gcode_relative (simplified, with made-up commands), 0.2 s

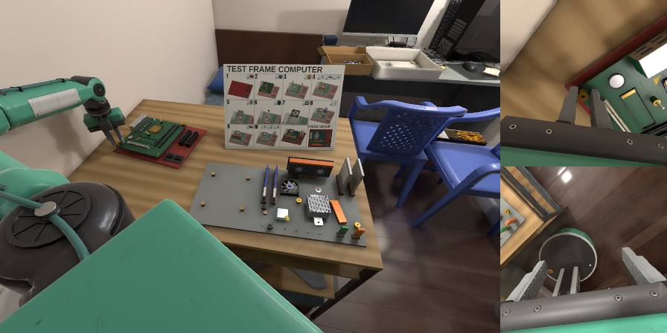R 441 -235 284, 0 0 -100, 0 -100 0, 110. L 273 835 43, 0 0 -100, 91 -42 -1, 18. Base. Head 40 47. Camera 114 53 576, 52 44 -73, 64 -77 0

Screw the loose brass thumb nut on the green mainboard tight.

T2 G91 G1 X-0.4 Y-0.2 Z-0.2 A0.1 B-0.2 C0.1 S18.2
